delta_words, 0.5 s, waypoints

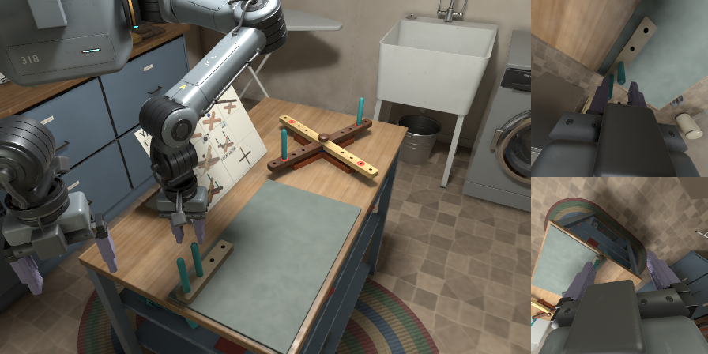R -294 457 381, 0 100 0, -94 0 -35, 94. L -183 628 615, 0 100 0, 100 0 -6, 36. Base. Camera 789, -2 61 79, 100 3 0

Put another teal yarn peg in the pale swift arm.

R right 0 tipaway 0 L right 5 down 33 near 1 tipaway 0 B500500500
